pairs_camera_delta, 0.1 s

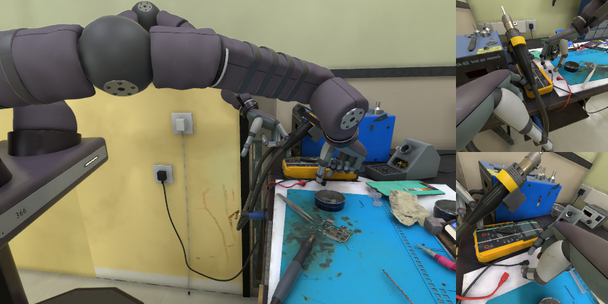R 245 60 678, -14 80 59, 80 -25 54, 12, tips 15 22 139, 15 63 140, 7 35 80, -9 32 70, -22 32 63. L 114 5 810, -5 97 -24, -99 0 17, 81, tips 15 25 137, 16 -109 141, 7 -35 80, -9 -32 70, -22 -31 62. Camera 477, -3 -95 -32

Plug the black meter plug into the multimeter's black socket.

R: position x=+1 y=+8 z=+3 rotation rx=-0.1 ry=-0.1 rz=-0.2 thumb thumb_x=+0 thumb_y=+0 thumb_z=+0 index index_x=+0 index_y=+0 index_z=+0 middle middle_x=+0 middle_y=+0 middle_z=+0 ring ring_x=+0 ring_y=+0 ring_z=+0 little little_x=+0 little_y=+0 little_z=+0 | L: position x=-1 y=+3 z=+1 rotation rx=+0.2 ry=-0.3 rz=+0.9 grip=+1 thumb thumb_x=+0 thumb_y=+0 thumb_z=+0 index index_x=-2 index_y=+0 index_z=+0 middle middle_x=+0 middle_y=+0 middle_z=+0 ring ring_x=+0 ring_y=+0 ring_z=+0 little little_x=+0 little_y=+0 little_z=+0
